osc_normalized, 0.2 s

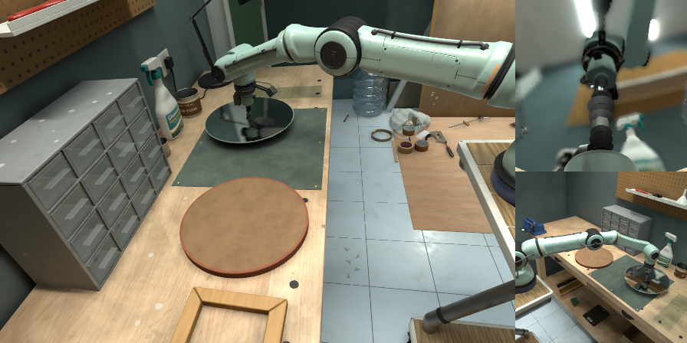R 934 -453 38, 3 -2 -100, 0 100 -2, 0. Camera 643 520 582, 23 -76 -61, -97 -19 -13

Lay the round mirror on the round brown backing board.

[-0.002, 0.000, 0.069, 0.000, 0.000, 0.000, 1.00]
